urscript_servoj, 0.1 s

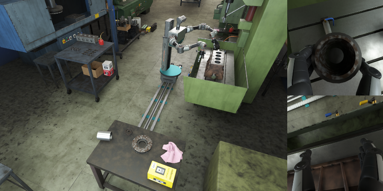R joints 89 47 -82 104 91 -98 -33, 608 -290 184, 0 0 -100, 0 100 0, 126, tips 0 -75 145, 23 74 147, 0 74 147, -23 74 147. L joints 100 52 -99 90 -104 60 -55, 695 294 188, 56 -5 -83, -15 -99 -3, 89, tips 0 57 144, 23 -46 147, 0 -50 147, -23 -46 147. Torso joints 467. Base. Camera 1208 -2751 1453, -43 63 -64, 83 56 -1
servoj([1.5508, 0.8185, -1.4230, 1.8115, 1.5896, -1.7034, -0.5775]) # right
rq_move(0) # right
set_thumb([0.000, -0.075, 0.145]) # right
set_index([0.023, 0.074, 0.147]) # right
set_middle([0.000, 0.074, 0.147]) # right
set_ring([-0.023, 0.074, 0.147]) # right
servoj([1.7378, 0.8999, -1.7308, 1.5767, -1.8223, 1.0528, -0.9600]) # left
rq_move(75) # left
set_thumb([0.000, 0.057, 0.144]) # left
set_index([0.023, -0.046, 0.147]) # left
set_middle([0.000, -0.050, 0.147]) # left
set_ring([-0.023, -0.046, 0.147]) # left
set_torso([0.467])
set_base([0.000, 0.000, 0.0000])

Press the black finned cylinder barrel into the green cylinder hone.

servoj([1.5510, 0.8234, -1.4220, 1.8189, 1.5897, -1.7024, -0.5750]) # right
servoj([1.7268, 0.9050, -1.7321, 1.5883, -1.8375, 1.0418, -0.9476]) # left
rq_move(104) # left
set_thumb([0.000, 0.029, 0.143]) # left
set_index([0.023, -0.031, 0.146]) # left
set_middle([0.000, -0.034, 0.146]) # left
set_ring([-0.023, -0.031, 0.146]) # left
set_base([0.000, 0.000, -0.0001])
